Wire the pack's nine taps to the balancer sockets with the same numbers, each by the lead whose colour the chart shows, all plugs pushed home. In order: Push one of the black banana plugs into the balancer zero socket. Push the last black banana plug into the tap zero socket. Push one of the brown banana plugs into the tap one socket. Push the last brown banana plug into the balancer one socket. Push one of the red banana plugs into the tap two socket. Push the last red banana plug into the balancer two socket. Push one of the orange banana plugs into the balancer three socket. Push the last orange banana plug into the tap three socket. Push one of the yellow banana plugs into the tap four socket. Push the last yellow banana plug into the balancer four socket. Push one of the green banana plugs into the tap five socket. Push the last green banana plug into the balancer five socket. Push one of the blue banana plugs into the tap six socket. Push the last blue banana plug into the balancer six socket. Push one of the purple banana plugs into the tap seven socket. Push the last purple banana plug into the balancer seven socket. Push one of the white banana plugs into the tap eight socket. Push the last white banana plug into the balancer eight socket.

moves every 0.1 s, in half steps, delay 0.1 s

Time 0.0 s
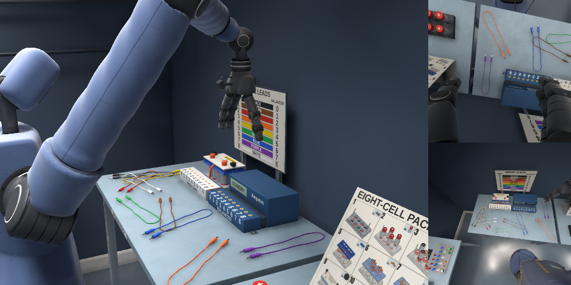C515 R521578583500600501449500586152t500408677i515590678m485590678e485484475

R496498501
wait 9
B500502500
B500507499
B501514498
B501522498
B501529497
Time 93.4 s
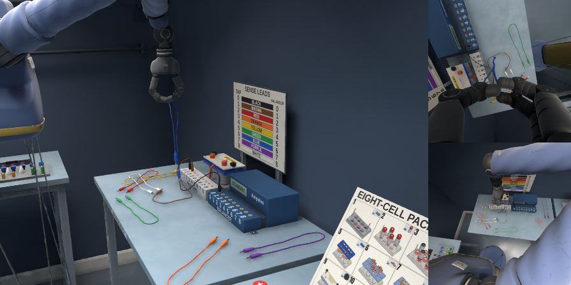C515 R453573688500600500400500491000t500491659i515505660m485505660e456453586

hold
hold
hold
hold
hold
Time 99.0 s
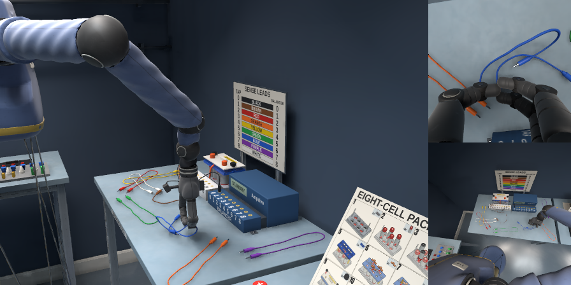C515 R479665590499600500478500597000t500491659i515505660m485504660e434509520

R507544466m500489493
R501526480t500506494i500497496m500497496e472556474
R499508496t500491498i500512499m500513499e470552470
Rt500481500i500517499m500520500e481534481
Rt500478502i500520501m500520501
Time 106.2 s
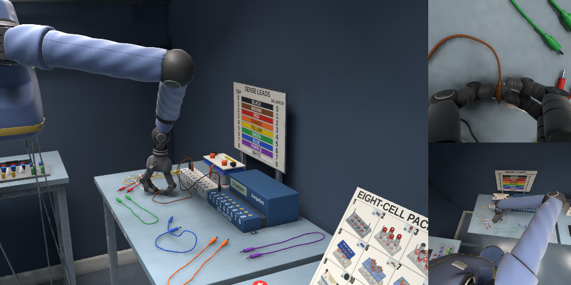C515 R438673697489599508408487537015t500481658i515518660m485518660e469532600

Rt500503500i500495500m500495500
Rt500503500i500495500m500495500
Rt500503500i500495500m500495500
Rt500501500i500495500m500501500
Rt500499500i500499500m500499500
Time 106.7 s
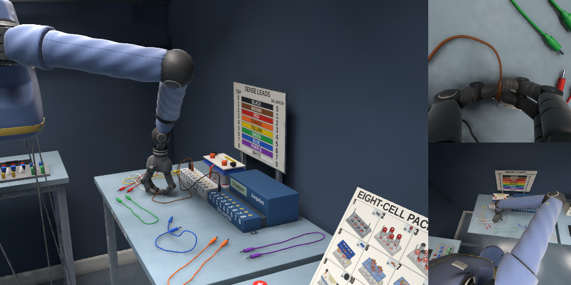C515 R438673697489599508408486537005t500484659i515512660m485512660e469532600

Rt500503498i500498498m500497498
Rt500503498
Rt500504498
Rm500497499
Ri500498499
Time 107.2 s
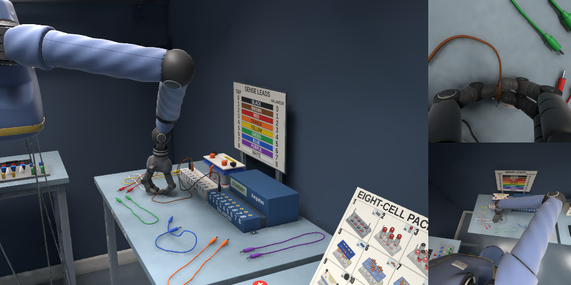C515 R438673697489599508408486537004t500485658i515511660m485512660e469532600

hold
Ri500497499
hold
hold
hold
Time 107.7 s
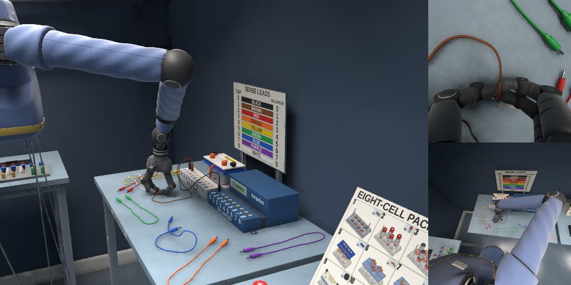C515 R438673697489599508408486537004t500485658i515511660m485512660e469532600

hold
R499466498500504500500
R502436493498514501500
R509422478496536501500t500504498m500496498e499458456
R517428458493556505500i500497498e494462436
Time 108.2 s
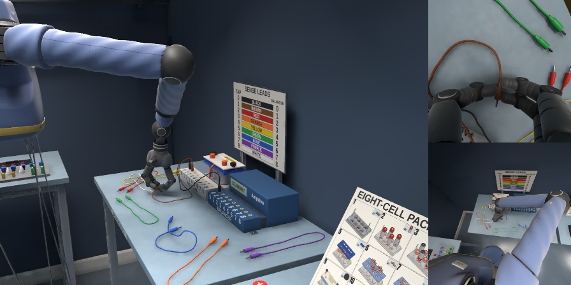C515 R439663695489599509414486548004t500485658i515511660m485512660e469527595

R534436441492572507500t500505498i500496498m500495498e487466417
R544448427492580507500
R546462426499584503500t500506497m500494497
R542474434508584499500i500494497
R535480445518584496500t500507497e446510362
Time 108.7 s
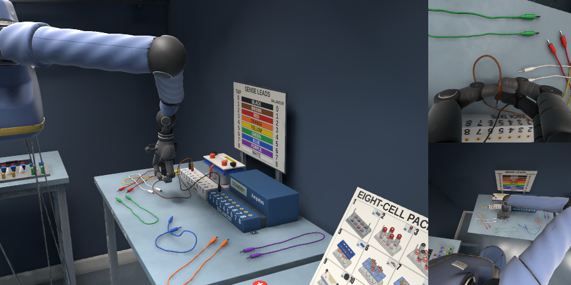C515 R449652679492599513460485590003t500485658i515511660m485511660e465521574

R533484454524584496500e438512363
R529488458529582498500t500508496i500493496m500493496e427520361
R530490459534582501500e417524362
R531490463541580502500t500509495i500492496m500492496e408522367
R531492468544576505500
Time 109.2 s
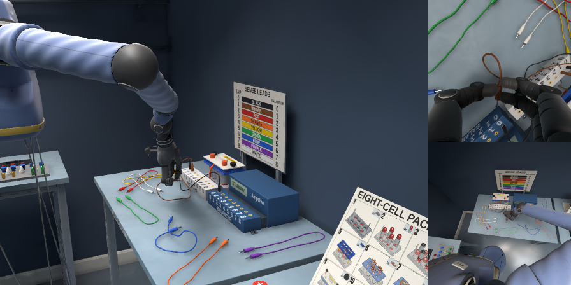C515 R459648667513591538537460584003t500486658i515511660m485511660e445526534

R532494470550574508500
R532494471555572510500t500510494i500491495m500491495
R534496471558568513500
R537496472562562514500t500511494i500490494m500490495
R538496476566558517500e446518456
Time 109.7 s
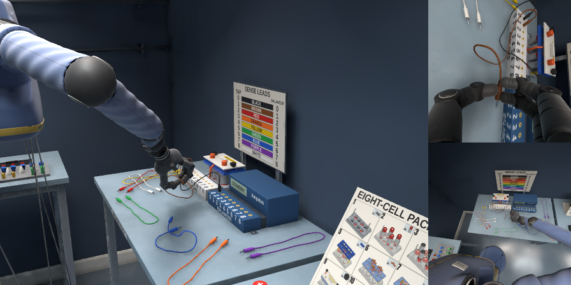C515 R470647659536571561579442521003t500486658i515511660m485511660e424532512

R541498477571554519500
R546498481574548518500t500512493i500488493m500489494
R549502482576542517500
R554502489578534517500t500513492m500488494
R560502496578528517500e517586543
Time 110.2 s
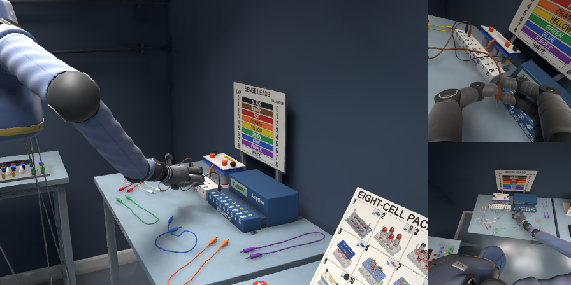C515 R481646655553539576584464460002t500486658i515510661m485511660e418539509

R570504505573522514500e527590556
R578504515562516512500e529590564
R577502526538510505500e527568556
R566502530e524542544
R540498522504502499500
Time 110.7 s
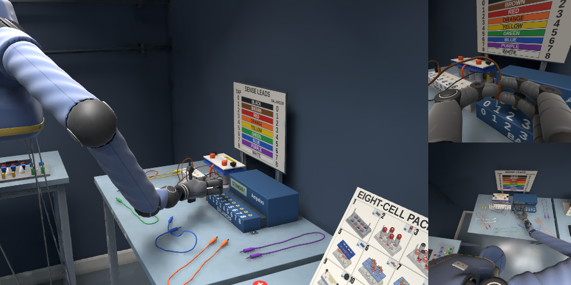C515 R501646657561506579579500439002t500486659i515510661m485511660e424557520

hold
hold
hold
hold
hold
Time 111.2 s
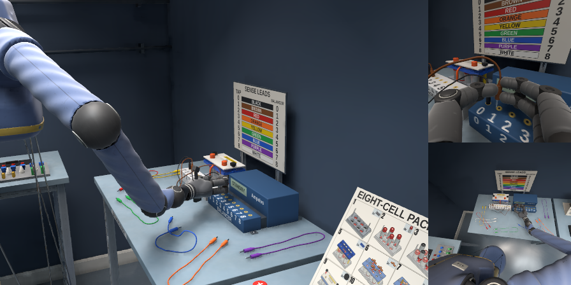C515 R505646658561506579579500439002t500486659i515510661m485511660e426559523

Ri500487492m500488493
hold
hold
hold
hold
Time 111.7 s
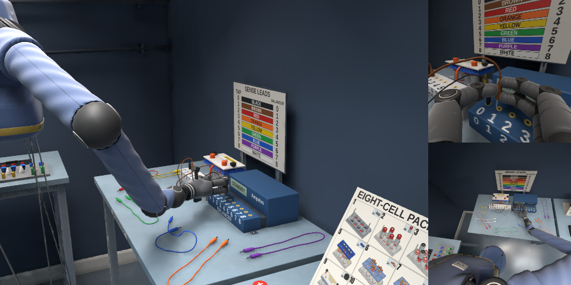C515 R505646659561506579579500438002t500486659i515510661m485511660e426559524

hold
hold
R498498501
R504502499
R509508495
R508512499
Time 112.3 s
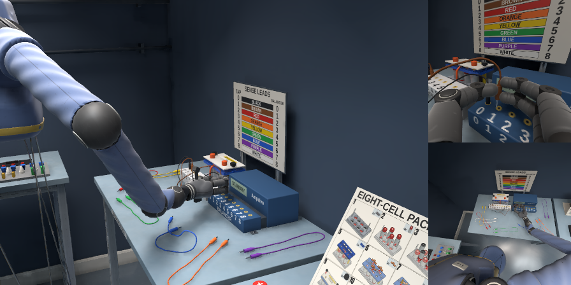C515 R505647658561506579579500438002t500486659i515510661m485511660e426559524

R506512504
R503508508
R502504506
R502504506
R502504506
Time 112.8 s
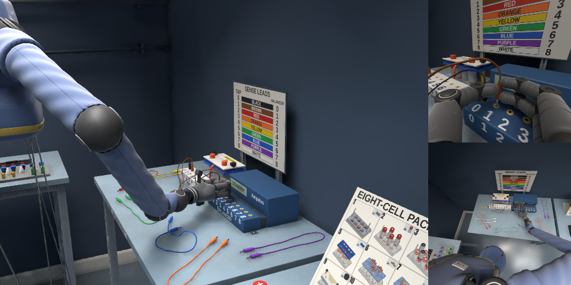C515 R507650659561506579579500439002t500486659i515510661m485511660e427562526

R501504508
R501504508
R500506506
R499506503
hold
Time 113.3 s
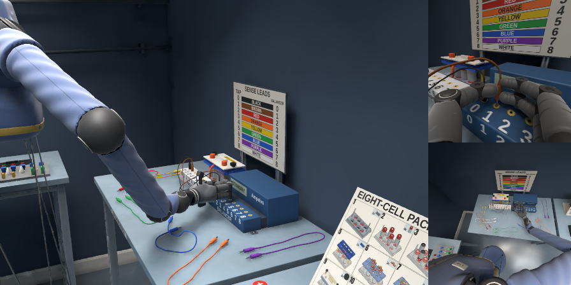C515 R508652661561506579579500439002t500486659i515510661m485511660e427564528

hold
hold
R492510496t500514492i500486491m500487493
R487516492
R487522494
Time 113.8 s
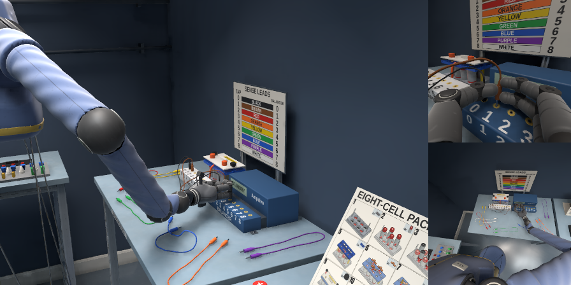C515 R508652661561505579579500438002t500486659i515510661m485511660e427564528

R490528495t500515490i500487492
R493532498e502516512
R493534498e502516512
R490538497e502516512
R487540494
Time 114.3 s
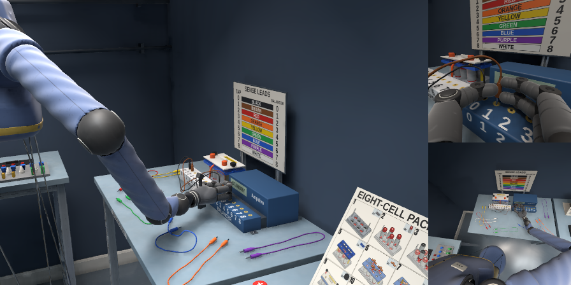C515 R509653660562504579579500438003t500486659i515511662m485510660e428566529

hold
R490518495t500516490i500483490m500488494
hold
hold
hold
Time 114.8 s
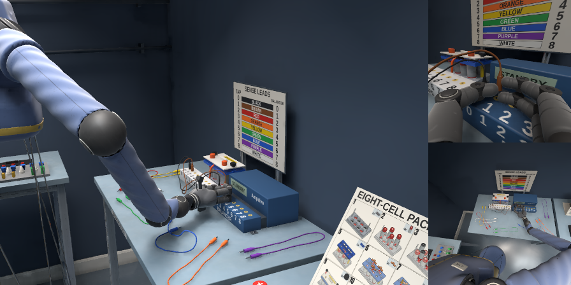C515 R508656660561506579579498439002t500486660i515512662m485508660e428566530

R490510495
R490504495t500513492i500487493m500491495
R490500495t500504497i500496498m500497498
R490496497t500499500i500501500m500501500
R490496497t500498500i500502500m500502500
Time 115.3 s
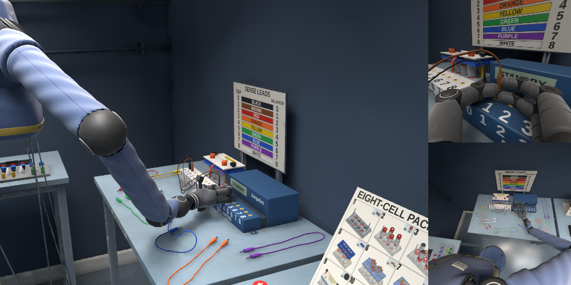C515 R508656660561506579579499439002t500486660i515512662m485508660e428566529

Rt500496500i500504500m500503499
Rt500495500i500505500m500504499
Rt500491499i500510499m500514499
Rt500493499i500507499m500515500
Ri500504498m500514500
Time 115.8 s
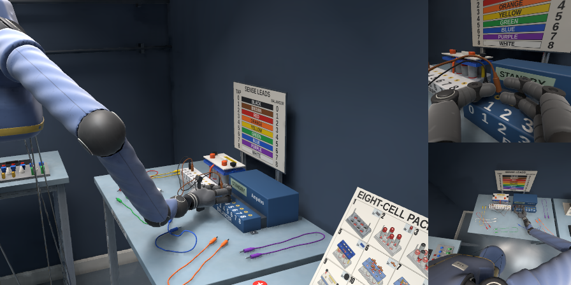C515 R507656659561506579579500439013t500480660i515518662m485513659e427565529

Rt500499500i500501499m500510501
Rm500506500
Rm500503501
Rm500500501
Rt500499500i500502500
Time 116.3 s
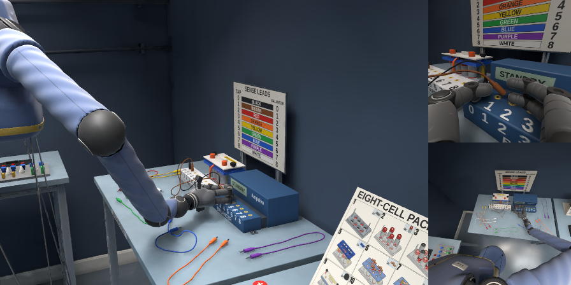C515 R507656659561506579579500438026t500476659i515522660m485527659e427565529

R494494496m500499501
R489488493499498498500m500498500
R483486495492492494500
R480486499483486489500m500497500
R487490500480482486500
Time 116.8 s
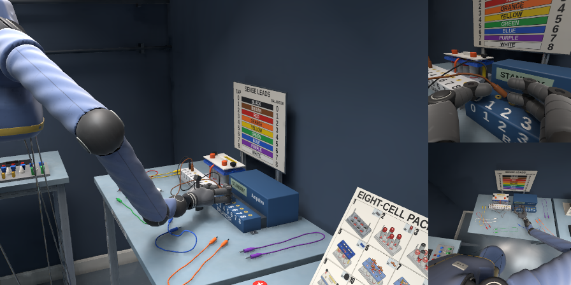C515 R505654658559508580581495441027t500475659i515523660m485526660e427562526

R496492501480480486500
R502494499478478487500
R502494499478478487500
R500494500478480487500e514462497
R500494500478480487500
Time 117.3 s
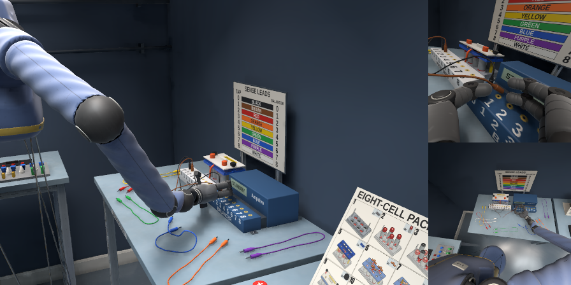C515 R504654658547516587587477457027t500475659i515524660m485524661e428555524

R500492500478480487500
R500494500479480488500
R500494500479480488500
R501494502478480487500
R501494502476480487500
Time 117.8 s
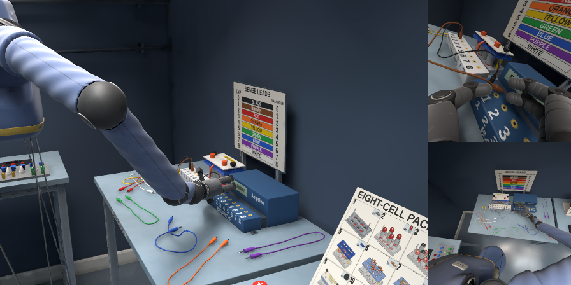C515 R505653658534527590589460478027t500475659i515524660m485523661e431546523

R501494502479482488500
R500494500487488492500
R498496501495496498500
hold
hold
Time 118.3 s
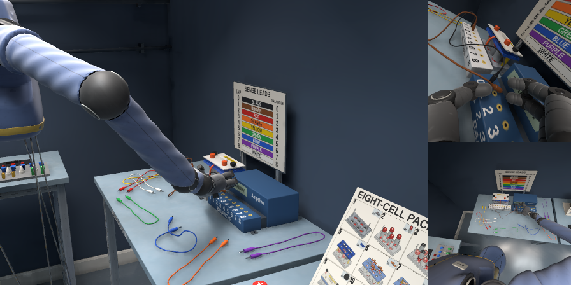C515 R505653658526537589587451495027t500475659i515524660m485523661e432540522

hold
R490486484i500499499m500499499
R480474469497498499500t500503499i500497499m500497499
R474464463486492490500t500502500i500498500m500498500e480456467
R473462471472484480500t500503498i500497499m500497499
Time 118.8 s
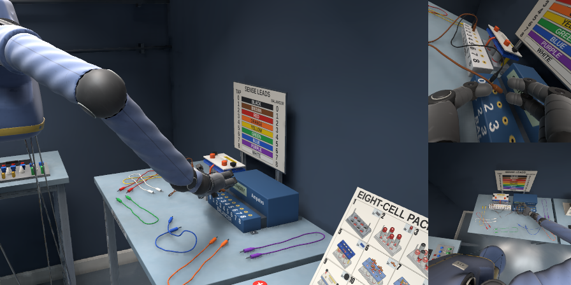C515 R504651655526538589587451495025t500475659i515523660m485523660e430538519

R478466485460476472500t500499500i500500501m500500501
R481472494453470470500t500501500m500501500
R485476499451464469500t500500501
R488478502449460469500e526450518
R489482504450456473500
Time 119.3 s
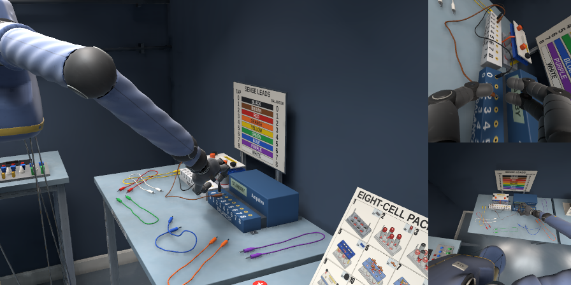C515 R498644650520560577570436532022t500477658i515522661m485522660e428524514

R490482508451452475500i500500499
R488486508452450479500m500499500
R490486512453450481500
R491490516457452486500
R492494520460454489500
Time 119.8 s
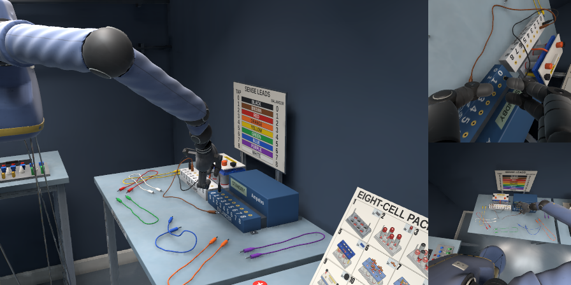C515 R495642651509584553533447578022t500477659i515521660m485522660e438514524

R495502527470464494500
R496510531480474497500
R495510521487486498500
hold
R498496501
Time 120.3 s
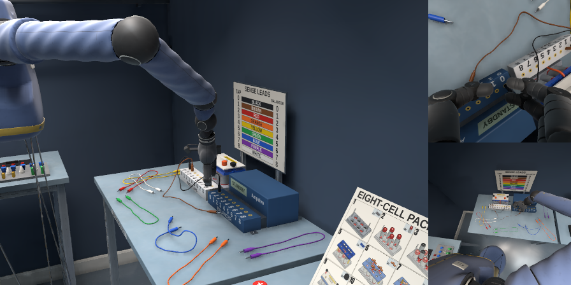C515 R494643656502594535505465594022t500477659i515522660m485521660e450508541

Re506490511
hold
hold
R493512492493494498500t500496500i500504500m500505500
R489524481486488497500t500494500i500506500m500506500e508516512
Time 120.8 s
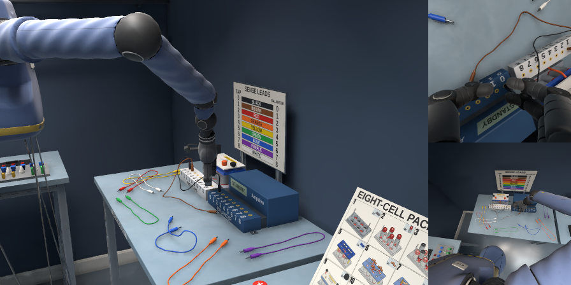C515 R494644656502594533505466594022t500477659i515522660m485521660e452506543

R485536476484484497500e509530514
R487542477484486497500
R489546481486488497500
R489550487488490496500
R490552489490492497500e504550511
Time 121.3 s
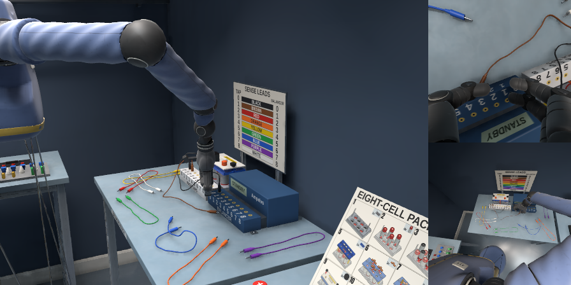C515 R492653651501597522493478597034t500471659i515527660m485527660e454511547

R493550492493494498500e503548509
R494550494
R496546501
R498536501
R498532501
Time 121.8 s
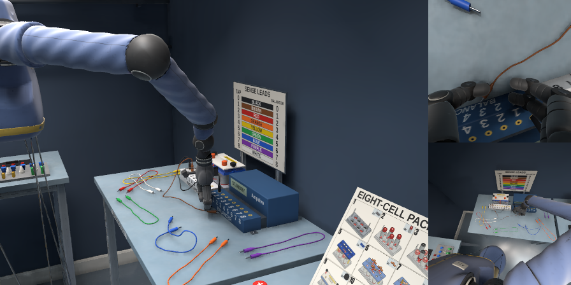C515 R491667649501598517489483598034t500471659i515527660m485527660e456520551

R498524501
R499514503
hold
hold
Rm500501501
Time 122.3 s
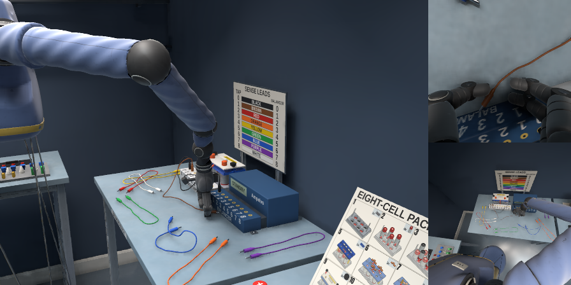C515 R491673648502598518488483598033t500472658i515527660m485527660e456523552

hold
Rt500505501i500496500m500496500
R499498503i500495500m500495500
R499496503m500495500
Rt500502500i500495500m500495500
Rt500502500i500495500m500495500
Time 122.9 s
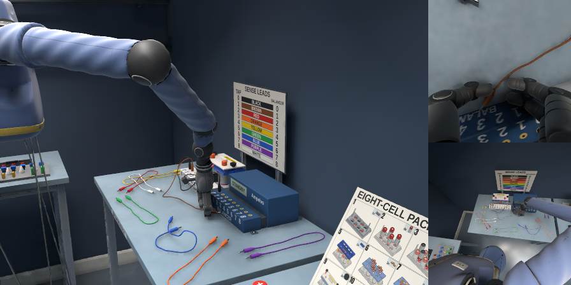C515 R491673649502598518488483598024t500476659i515523660m485523660e456523552

Rt500502500i500495500m500495500
Rt500503500i500495500m500495500
Rt500504500i500495500m500495500
Rt500504500i500495500m500495500
Rt500504500i500495500m500495500
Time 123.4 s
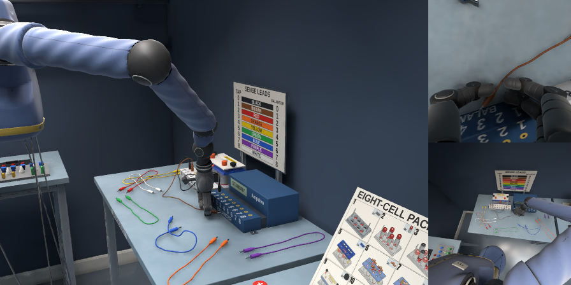C515 R491673649502598518488483598014t500480659i515516660m485516660e456523552

Rt500504500i500495500m500495500
Rt500504500i500495500m500495500
R497496499t500499500i500495500m500495500
R492496494500502500500i500495500m500495500
R483496489500504500500t500498499i500494499m500494499
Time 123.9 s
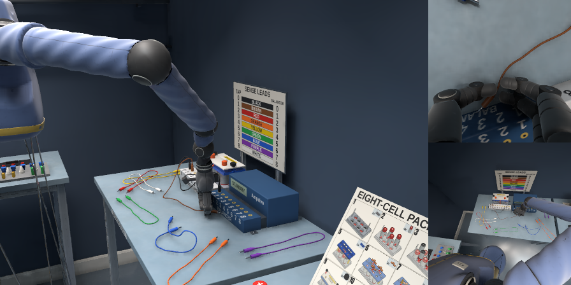C515 R491673648501598517489483598004t500483659i515510661m485509660e456523552

R474496480500508500500i500494499m500494499e487500475
R466496472500510500500t500503499i500499499m500499499e482500468
R463496469500510500500t500508497i500497498m500497498e482498466
R464496470500508500500t500513494i500494496m500494496
R471496478500506500500t500514493i500491495m500491495
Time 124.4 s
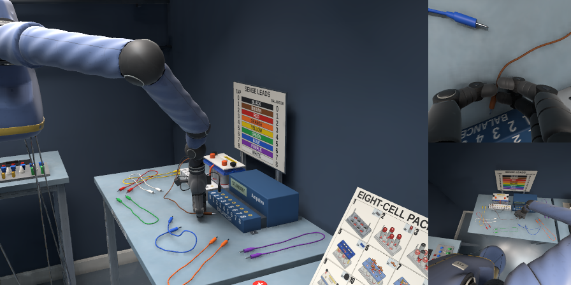C515 R484672642503598517496483598000t500486658i515505659m485504659e453523545

R479496484500506500500t500511494
Rt500505497i500498498m500497497
Rt500495499i500510500m500509499
Rt500489502i500517501m500515500
R496496501t500487502i500518502m500517501
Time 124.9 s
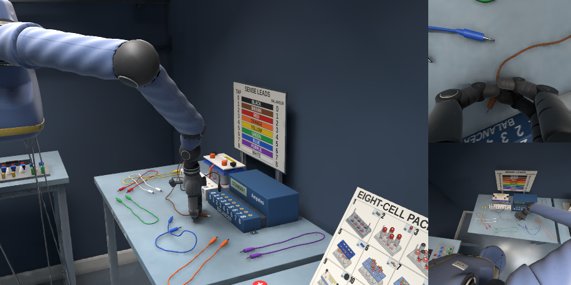C515 R481672639503598517499483598000t500487656i515507658m485508658e450523541

Rt500492502m500511501
Ri500505501m500505501
Ri500501500
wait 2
R498494501
R500478500497500499500
